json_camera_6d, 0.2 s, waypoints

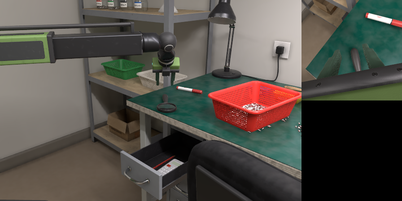R 64 -84 1298, 1 54 84, 100 -1 -1, 53. Camera 730, -1 -93 -36
{"arm": {"position": [0.064, -0.084, 1.298], "rotation": [-0.003, -0.844, 0.536, 1.000, -0.008, -0.007], "gripper": 0.053}}

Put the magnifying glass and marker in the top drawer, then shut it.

{"arm": {"position": [0.064, -0.058, 1.308], "rotation": [-0.003, -0.847, 0.532, 1.000, -0.008, -0.007], "gripper": 0.053}}
